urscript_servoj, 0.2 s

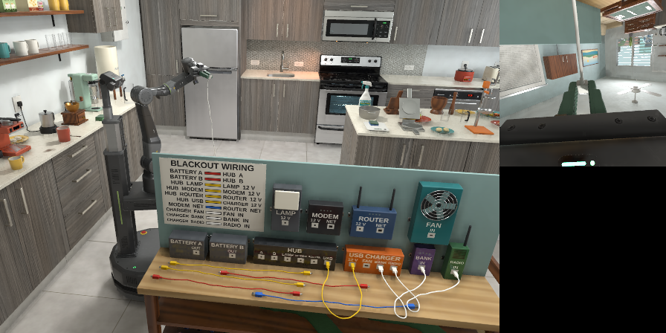R joints -39 3 66 -83 98 70, 423 -1 591, 55 -82 -17, 83 56 0, 16. Torso joints 313. Base. Camera 420 -2223 983, 10 91 -40, 99 -11 2
servoj([-0.6743, 0.0460, 1.1554, -1.4399, 1.7074, 1.2190])
rq_move(218)
set_torso([0.313])
set_base([0.000, 0.000, 0.0000])

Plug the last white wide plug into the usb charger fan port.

rq_move(255)
set_base([-0.004, -0.004, 0.0104])
